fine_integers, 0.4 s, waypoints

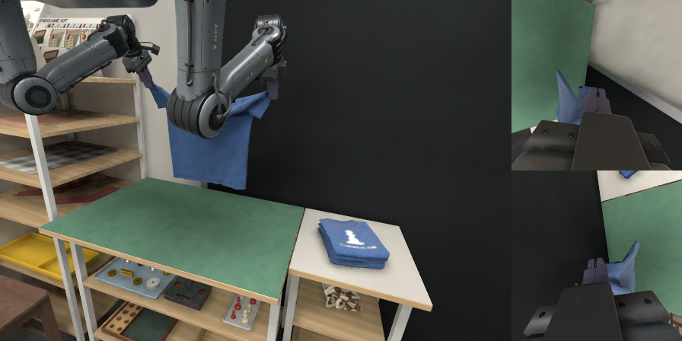R 500 -251 535, 56 0 -83, -83 0 -56, 3. L 501 250 536, 56 0 -83, 83 0 56, 3. Base. Camera -373 -460 571, 91 26 -33, 30 -95 7
50039,-25063,53508,-18864,18813,-5742,332,50062,24960,53596,18831,18842,5776,317,0,0,0

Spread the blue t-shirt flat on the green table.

50009,-25125,53477,-18863,18820,-5739,68,50029,24967,53527,18829,18850,5775,0,-9,12,1
